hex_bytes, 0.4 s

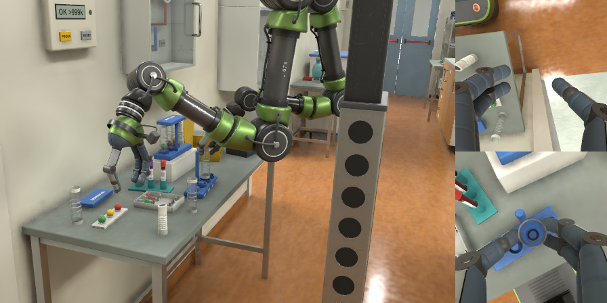R -62 453 1534, -39 84 37, 67 -2 75, 24, tips 0 -20 145, 12 21 147, -12 21 147. L -218 371 990, 0 100 0, -52 0 -85, 50, tips 0 35 146, 12 -33 146, -12 -33 146. Base. Camera 593, 1 28 96, 100 -3 0

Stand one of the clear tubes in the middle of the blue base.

7AA7FF88E800800800EDA8008008008008008008008008007FC8028028008008009A6800800800800800800800800800800800800
